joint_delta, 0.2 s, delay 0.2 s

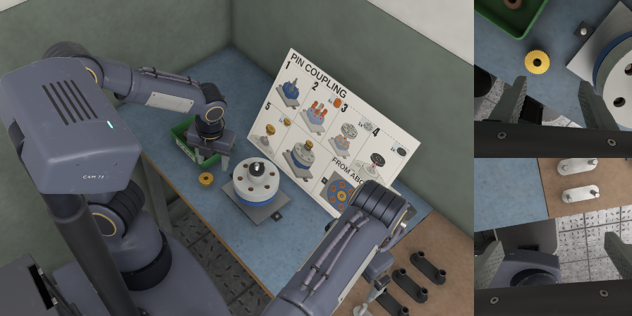R joints -10 -1 5 98 -19 89 17, 351 -230 277, 0 0 -100, 0 -100 0, 110. L joints -50 8 -49 123 -17 54 48, 337 229 109, 0 -1 -100, 59 -81 1, 56. Torso joints 488. Base. Camera -32 -420 1133, 34 49 -80, 82 -57 0

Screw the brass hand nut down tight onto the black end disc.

L524558436561541377624500 B500500500
